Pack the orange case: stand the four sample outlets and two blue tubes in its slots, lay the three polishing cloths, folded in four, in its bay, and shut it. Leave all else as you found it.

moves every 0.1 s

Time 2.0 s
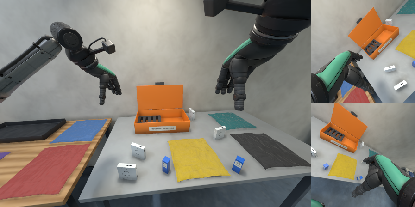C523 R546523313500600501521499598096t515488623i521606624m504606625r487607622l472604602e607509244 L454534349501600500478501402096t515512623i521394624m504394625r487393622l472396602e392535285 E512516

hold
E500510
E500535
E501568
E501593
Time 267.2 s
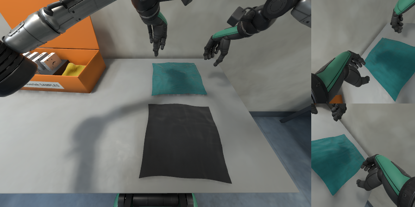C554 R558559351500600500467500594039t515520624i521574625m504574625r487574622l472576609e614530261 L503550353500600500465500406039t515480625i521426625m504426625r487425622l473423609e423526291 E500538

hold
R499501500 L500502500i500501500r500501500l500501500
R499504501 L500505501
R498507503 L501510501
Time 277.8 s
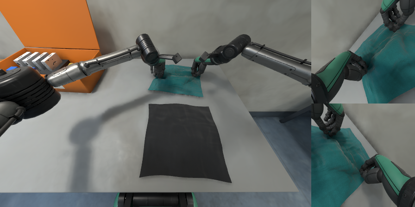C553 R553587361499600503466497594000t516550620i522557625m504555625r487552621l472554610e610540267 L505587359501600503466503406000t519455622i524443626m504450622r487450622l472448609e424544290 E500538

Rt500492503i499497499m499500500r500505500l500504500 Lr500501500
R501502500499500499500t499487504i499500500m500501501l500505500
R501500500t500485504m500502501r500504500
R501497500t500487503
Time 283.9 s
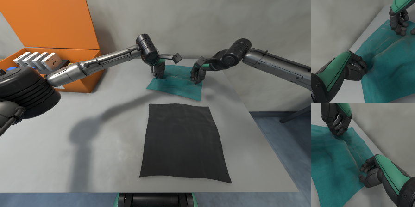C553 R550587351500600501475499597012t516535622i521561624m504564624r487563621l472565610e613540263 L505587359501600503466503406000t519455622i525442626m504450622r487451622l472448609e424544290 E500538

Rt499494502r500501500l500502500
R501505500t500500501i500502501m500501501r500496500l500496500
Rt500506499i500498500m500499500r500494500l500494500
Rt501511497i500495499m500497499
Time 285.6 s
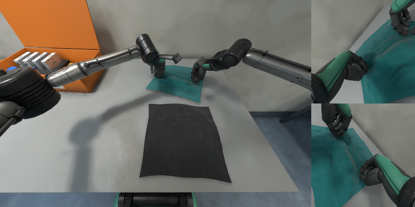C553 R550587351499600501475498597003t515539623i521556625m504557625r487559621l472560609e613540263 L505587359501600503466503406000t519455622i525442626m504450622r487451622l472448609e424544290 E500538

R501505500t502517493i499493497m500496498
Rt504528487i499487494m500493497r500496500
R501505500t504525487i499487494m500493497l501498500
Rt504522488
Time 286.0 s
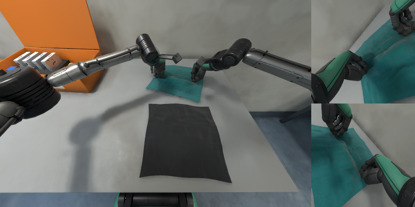C553 R550587351499600501475499597000t515549620i521555624m504553623r487553622l472556609e613540263 L506587359501600503466503406000t519455622i525442626m504451622r487451622l472448609e424544290 E500538

R500501501500500500500t500491504i500501501m500501502r500497500l500497500 L500501501500500500500
Rt501493504i500499501m500499502r500495500l500495500
Rt501495504i500498501m500498502r500495500l500495500
Rt500500502i500497501m500496501r500496500l500496500
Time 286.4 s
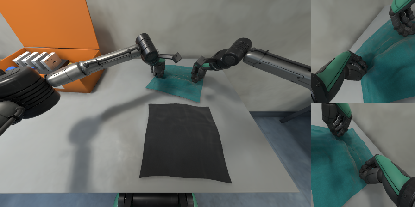C554 R549587351499600502474498597000t515543624i521555625m504552625r487549622l472551609e613540262 L505587359502600503466503406000t518454622i525442626m504450622r487451622l472448609e423544290 E500538

Rt500503500i500496500m500495500
Rt500504500i500494500m501495500
Ri500493498 Ll500501500
R501504500t501505499m500498499
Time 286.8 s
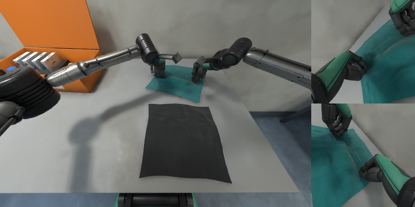C554 R550586351499600502474498597000t515543625i521553626m504548626r487547622l472549609e613540262 L505587359502600503466503406000t518454622i525442626m504450622r487451622l472448609e423544290 E500538

Rt502518493i499489496m500495497
R501505499t503530486i498482493m501491495
Rt505537480i497478490m502489494
Rt505535481
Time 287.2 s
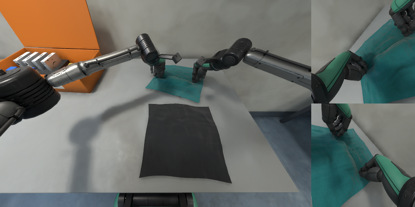C554 R550587351499600502474498597000t514547624i521552626m504547625r487547622l472549609e613540262 L505587359501600503466503406000t518454622i525442626m504450622r487451622l472449609e423544290 E500538

hold
hold
Rt506532482
R500505500i496479490
hold
Ri496479490
R500505499
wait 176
R500502500
R500503499t506529485i497481491m503492495
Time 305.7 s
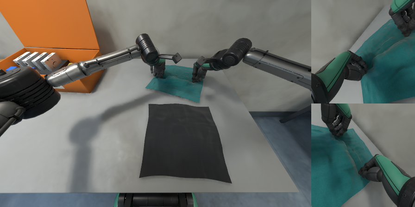C554 R550587351499600502475498597000t513550623i522551626m502546625r487547622l472549609e613540262 L505587359502600503466503406000t518454622i525442626m504450622r487451622l472449609e423544290 E500538

R500502499t506528485
R500500499t506530484 L500501500
R501498500t505520490i498485494m502495497r500502500l500502500
R500495500t503506498i499492497m502498499
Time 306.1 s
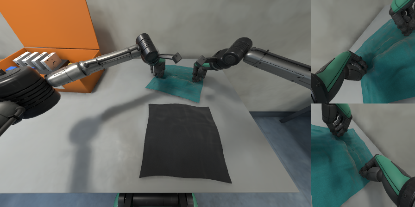C554 R550586351499600501475499597000t513550623i520552626m502547625r487547622l472549609e613540262 L505587359502600503466503406000t518454622i525442626m504450622r487451622l472449609e423544290 E500538

R500494500t503490501i501504500m501507500r500508500l500507500
R500494499t502494501i501497499m501503500r500502500l500503500
R500495498t501491501i500502499m500508501r500506500l500505500
R500496497t501494501i500501499m500505501r500501500l500502500
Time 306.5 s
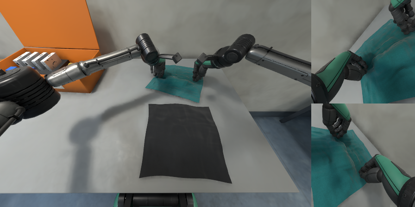C554 R550584350499600501475499597000t514544624i521554626m504551625r487553622l472555609e613539262 L505587359501600503466503406000t518454622i525442626m504450622r487451622l472449609e423544290 E500538

R500498497500501500500t501489501i500506499m500510501r500507500l500506500
R500499497500502500500t501497500i500501500m500502500r500502500l500502500
R500500497500502500500t500493500i500505500m500506500r500506500l500506500
R500501497500502500500t500497500i500502500m500502500r500503500l500503500
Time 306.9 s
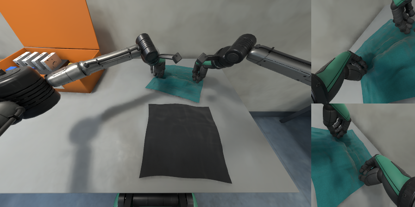C554 R550584349499600501476499597005t515537624i521557626m504557625r487557622l472559609e613539261 L505587359501600503466503406000t518454622i525442626m504450622r487451622l472449609e423544290 E500538

R500502497500503500500t500492500i500508500m500508500r500508500l500508500
R501502496499503500500t500498500i500502500m500502500r500502500l500502500
Rt500494500i500506500m500506500r500506500l500506500
R500501497500502499500t500498500i500502500m500502500r500502500l500502500
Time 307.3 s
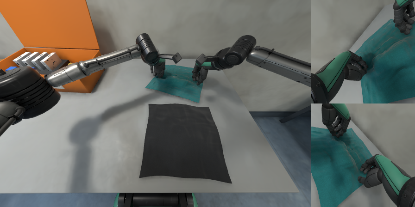C554 R550584348499600501480499598018t515530624i521563626m504564625r487564622l472566609e614539261 L505587359501600503466503406000t518454622i525442626m504450622r487451622l472449609e423544290 E500538

Rt500493500i500507500m500507500r500507500l501507500
R500501499500501500500t500489500i500511500m500511500r500511500l501511500
Rt500487500i500513500m500513500r500512500l500513500
Rr500509500
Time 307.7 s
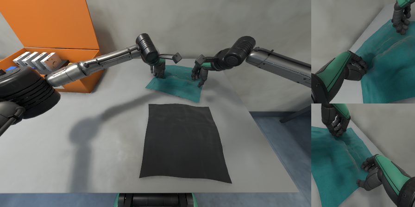C554 R550585347500600501481499598043t515518624i521576626m504576625r487576622l472579610e614539261 L505587359501600503466503406000t518454622i525442626m504450622r487451622l472449609e423544290 E500538

hold
hold
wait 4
R500499499
hold
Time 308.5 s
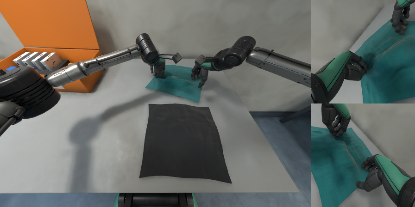C554 R550584347500600501481499598048t515516624i521578626m504578625r487579622l472581609e614539261 L505587359502600503466503406000t518454622i525442626m504450622r487451622l472449609e423544290 E500538

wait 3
R500501500
R500503500
R500504500
R500504500
